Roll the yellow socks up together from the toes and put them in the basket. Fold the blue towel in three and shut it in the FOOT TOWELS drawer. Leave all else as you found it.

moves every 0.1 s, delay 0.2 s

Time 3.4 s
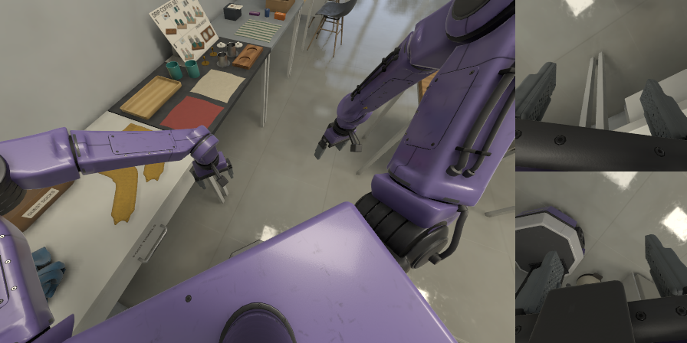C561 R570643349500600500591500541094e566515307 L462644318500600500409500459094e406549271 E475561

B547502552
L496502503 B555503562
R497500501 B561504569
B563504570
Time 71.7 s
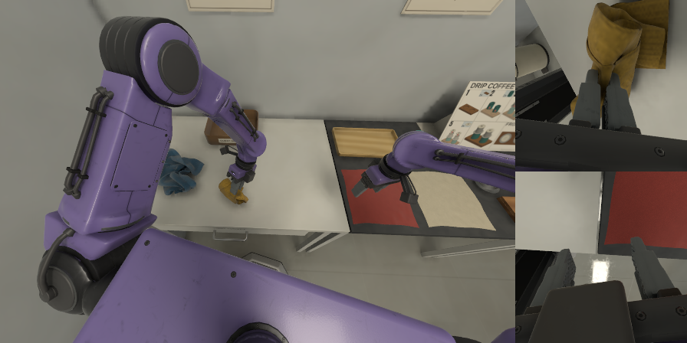C558 R590632310500600500598500522064e619539242 L479651320465586463559551563010e468532309 E517558

L510521511488501512500
L510522511488501512500
L509520510489500511511
L505512506493500507500
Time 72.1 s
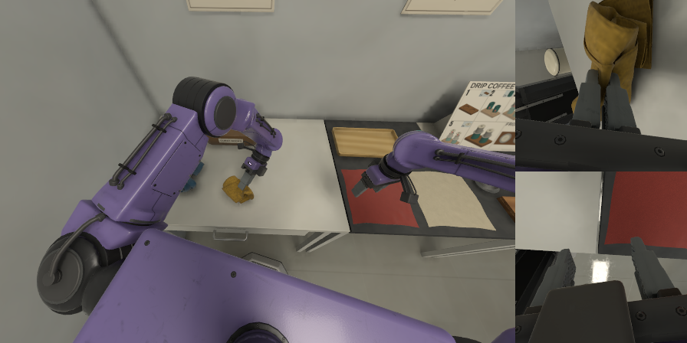C558 R590632310500600500598500522064e619539242 L484656326449567446546574549010e477555315 E517558

L501502503497500503509
L503494504
L508491509
L513489514502500499500
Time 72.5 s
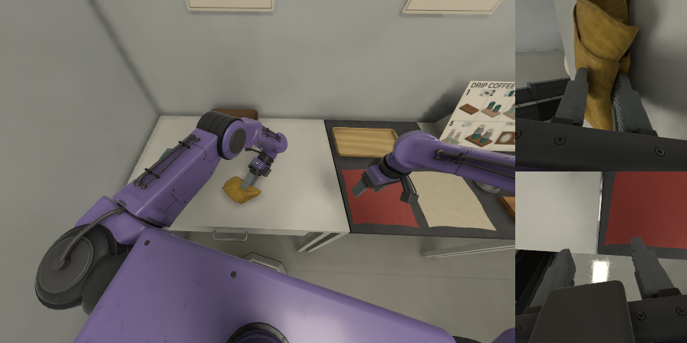C558 R590632310500600500598500522064e619539242 L487661328443555439538583540030e480571316 E517558

L514486515505500496500
L509480510511500489500e491456502
L503474504518500483500e484424497
L496473499524500478515
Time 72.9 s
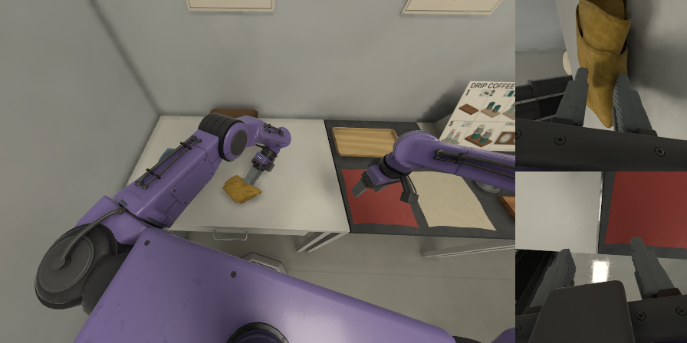C558 R590632310500600500598500522064e619539242 L491656333445560442541580543030e479567316 E517558

L489477495528500474500
L484483493530500472531
L481488491531500471500
L479491490531500471518
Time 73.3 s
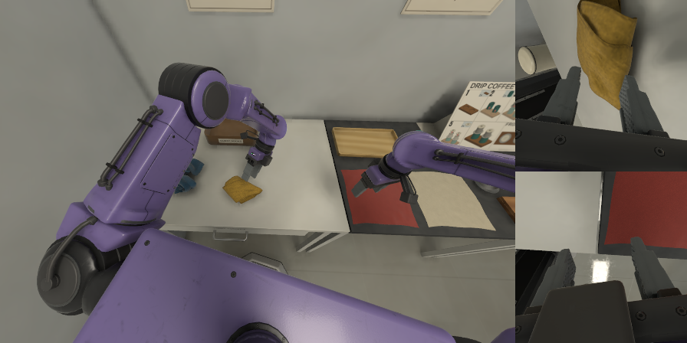C558 R590632310500600500598500522064e619539242 L490649334463584461558554561045e472541313 E517558

L478491489531500470500
L482491489525500475500
L490493492515500485500
hold
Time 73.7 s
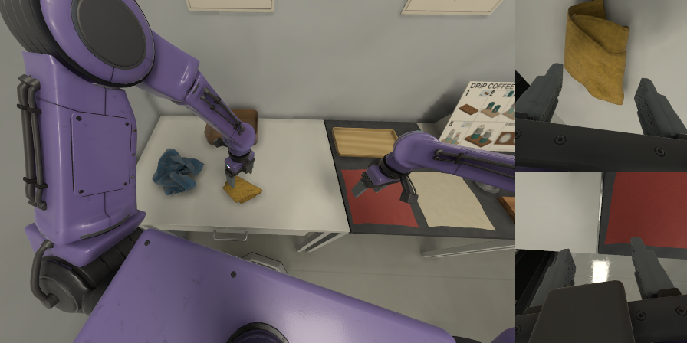C558 R590632310500600499598500522064e619539242 L482645330499600499569501572080e455517300 E517558

hold
hold
hold
L499521499498494501514
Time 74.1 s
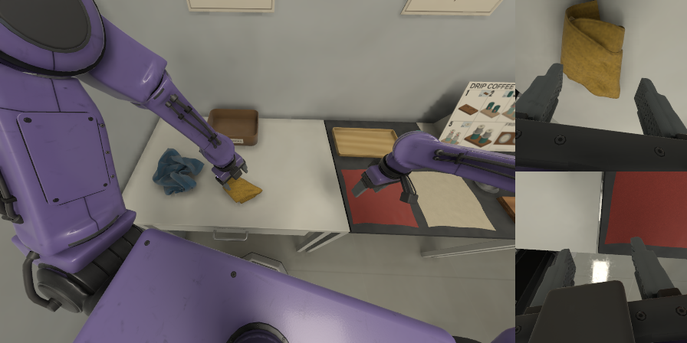C558 R590632310500600500598500522064e619539242 L480643329512598513568482571080e450512295 E517558

L499540499497489503500
L499547500497490503500
L501540501
L500535499
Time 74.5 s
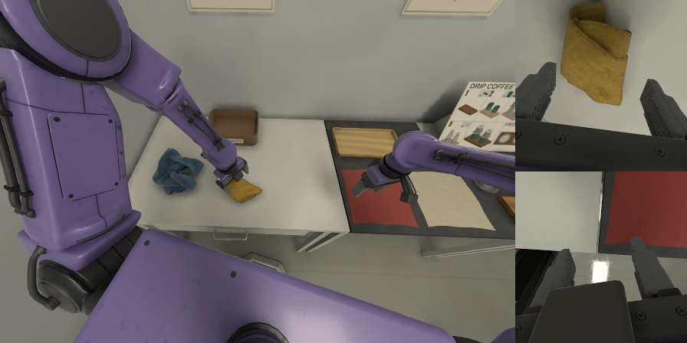C558 R590632311500600500598500522064e620539242 L480652329509599511562486577094e460520302 E517558

L499531498500500500473
L499521499
L500510500500500500490
L500503501501500500490
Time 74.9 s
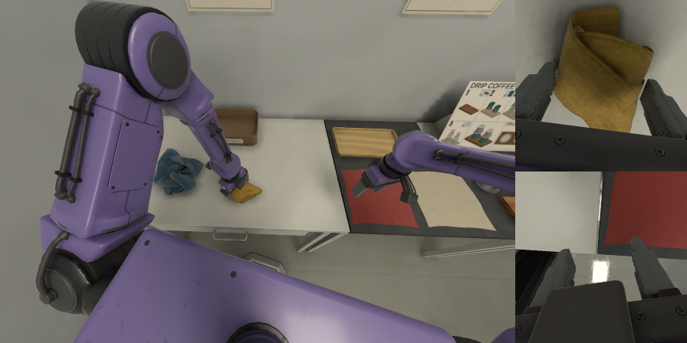C558 R590632310500600500598500522064e619539242 L479665328508599510560487579077e466529308 E517558

L500502500500500500490
L500502499500500500490
L500502499500500499490
L500501500500500500490
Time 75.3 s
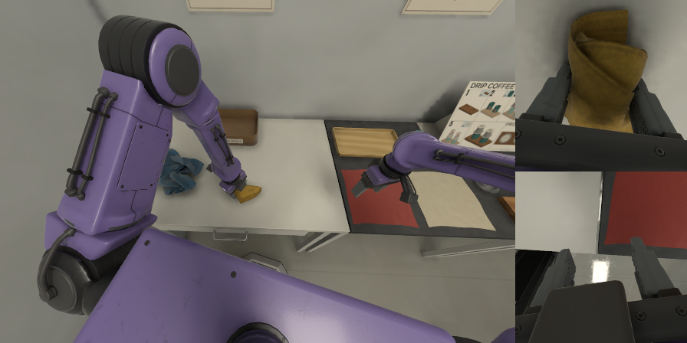C558 R590632310500600500598500522064e619539242 L479667328508599510560487579058e466530308 E517558

L500500500500500500490
L500500500500500500490
L500500500500500500490
L499500500500500500490
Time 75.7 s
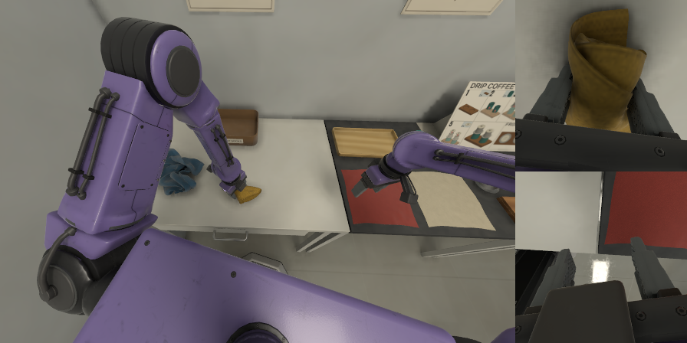C558 R590632310500600500598500522064e619539242 L479667328508599510560487579059e466530309 E517558

L500500500500500500490
L500500500500500500490
L500500500500500500490
L500500500500500500490
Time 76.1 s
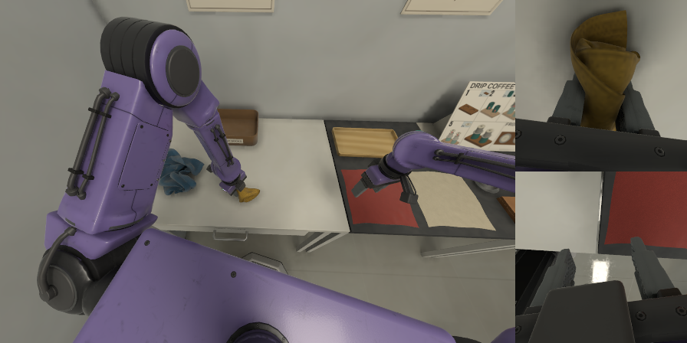C558 R590632310500600500598500522064e619539242 L479667328508599510560487579039e466530309 E517558

L500500500500500500490
L500501500500500500490
hold
hold
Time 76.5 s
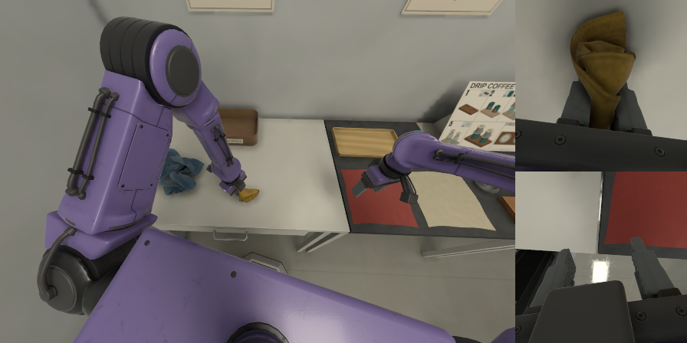C558 R590632310500600500598500522064e619539242 L479667328508599510560487579021e466530309 E517558

hold
L500500500500500500493
L499492504501499500504
L498474513502496499500
L497458521503493499500
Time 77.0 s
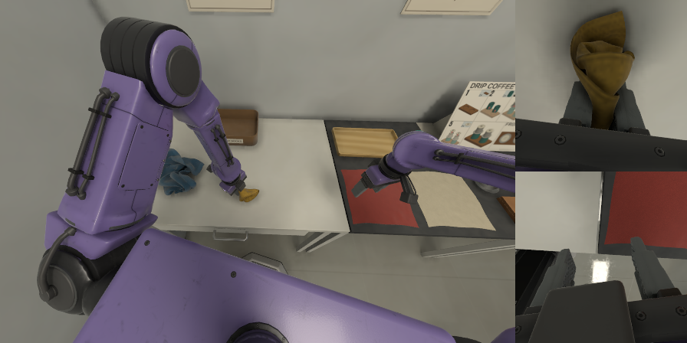C558 R590632310500600500598500522064e619539242 L479666329508599511560486579021e466530308 E517558

L497450524504491498500
L496451527504491498500
L496457531504491499500
L496467539504491499500
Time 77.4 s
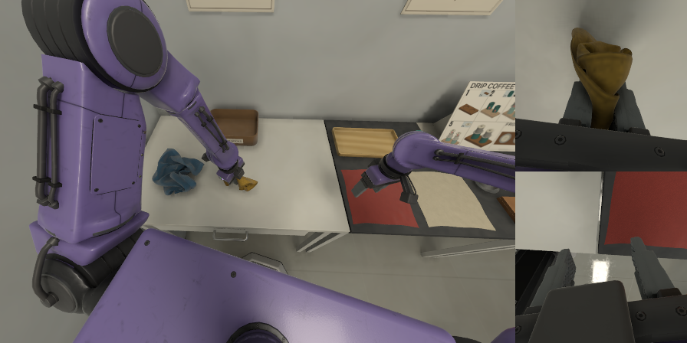C558 R590632310500600500598500522064e619539242 L478650337509598516551482584021e457518301 E517558

L495480549504491499500
L493489556504491498500
L492495561504491498500e495516519
L492497562504491498500
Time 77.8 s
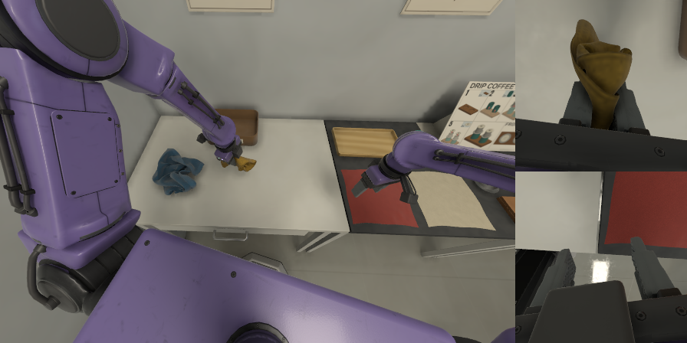C558 R590632310500600500598500522064e619539242 L477641352508597521542478588021e452516299 E517558

L493498562505491499500
L493498562505491499500
L493498563505491499500
L493498563505491498500
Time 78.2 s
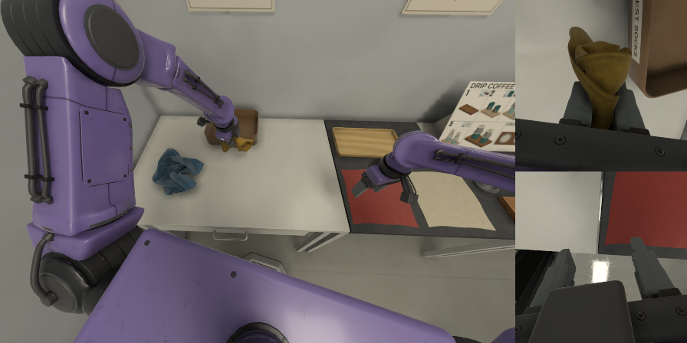C558 R590632310500600500598500522064e619539242 L474639374507596526532473591021e450523307 E517558

L493498563505491498500
L492498562505491498500
L493499561505491498500
L494504555505492499500
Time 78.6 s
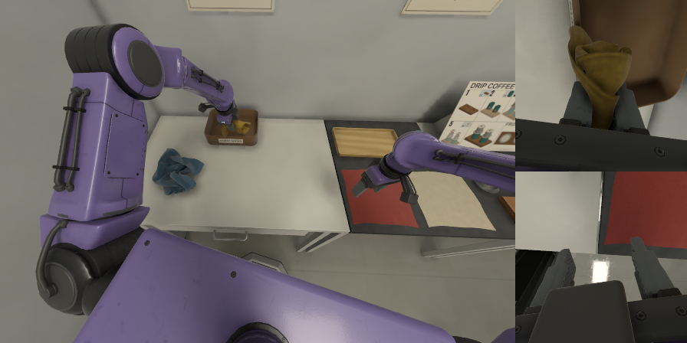C558 R590632310500600500598500522064e619539242 L471639398506595531520468592021e449534316 E517558

L496515544504494499500
L499526531503496499500
L501537520
L502541511
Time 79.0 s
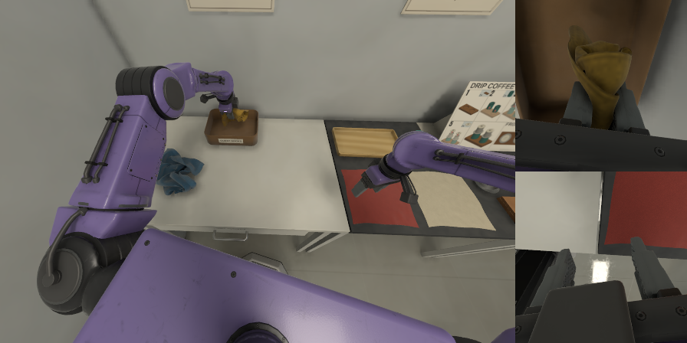C558 R590632310500600500598500522064e619539242 L469642417504593536512464593021e450551323 E517558

L502541504
L501536497
L500529489
L499520486501500500510
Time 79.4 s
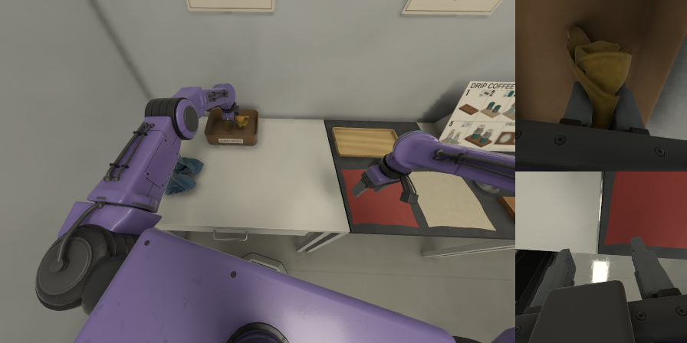C558 R590632310500600500598500522064e619539242 L469658421504593537511463592021e452571326 E517558

L499511489
L499505494500500500500
hold
hold
